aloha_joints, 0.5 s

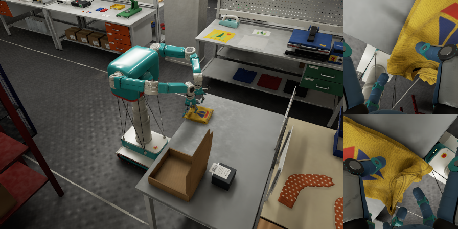R joints 101 26 -99 66 -72 68 71, 559 -56 888, 8 3 -100, -97 25 -7, 60, tips 0 -36 123, 95 0 110, 0 37 123, -92 0 112. L joints 93 31 -85 72 -85 76 44, 552 83 886, 8 -3 -100, 96 -25 8, 60, tips 0 36 123, 96 0 109, 0 -37 123, -96 0 108. Torso joints 393. Base. Camera 1166 -1385 2131, -38 65 -66, 87 49 -3
[1.620, 0.544, -1.492, 1.256, -1.484, 1.329, 0.774, 0.48, 0.000, 0.036, 0.123, 0.096, 0.000, 0.109, 0.000, -0.037, 0.123, -0.096, 0.000, 0.108, 1.768, 0.452, -1.727, 1.155, -1.262, 1.188, 1.236, 0.48, 0.000, -0.036, 0.123, 0.095, 0.000, 0.110, 0.000, 0.037, 0.123, -0.092, 0.000, 0.112, 0.393, 0.000, 0.000, 0.000]

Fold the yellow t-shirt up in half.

[1.627, 0.543, -1.488, 1.247, -1.478, 1.337, 0.767, 0.47, 0.000, 0.036, 0.123, 0.097, 0.000, 0.108, 0.000, -0.037, 0.123, -0.096, 0.000, 0.108, 1.775, 0.455, -1.723, 1.152, -1.257, 1.197, 1.233, 0.48, 0.000, -0.036, 0.123, 0.097, 0.000, 0.108, 0.000, 0.037, 0.123, -0.095, 0.000, 0.109, 0.393, 0.000, 0.000, 0.000]
